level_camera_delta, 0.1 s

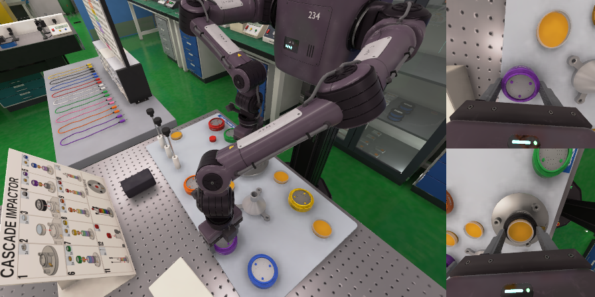R 53 563 570, 0 100 0, 66 0 75, 66. L -44 622 261, 0 100 0, 77 0 63, 77. Base. Camera 652, -5 70 71, 100 7 0

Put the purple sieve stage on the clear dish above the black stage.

R497482501500497500503 L501481503500500500490 B500500500
